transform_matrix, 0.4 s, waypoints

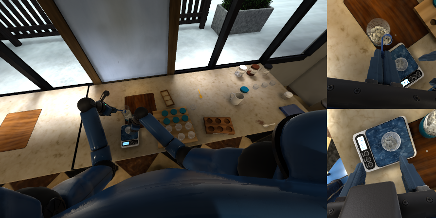R 461 140 159, 7 41 -91, 98 -18 0, 66. L 571 233 252, 38 -27 -88, -70 -71 -9, 6. Base. Head -10 57. Camera 98 -12 922, 53 -10 -84, -18 -98 0
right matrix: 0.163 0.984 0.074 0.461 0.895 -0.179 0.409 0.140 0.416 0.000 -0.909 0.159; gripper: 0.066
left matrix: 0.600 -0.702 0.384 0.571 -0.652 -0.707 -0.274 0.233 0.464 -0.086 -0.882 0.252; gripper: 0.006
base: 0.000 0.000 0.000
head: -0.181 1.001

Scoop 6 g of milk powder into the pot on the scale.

right matrix: 0.178 0.981 0.078 0.461 0.893 -0.194 0.406 0.140 0.414 -0.003 -0.910 0.159
left matrix: 0.663 -0.718 0.212 0.626 -0.722 -0.688 -0.075 0.219 0.200 -0.104 -0.974 0.240; gripper: 0.000
base: 0.000 0.001 0.000
head: -0.181 1.000
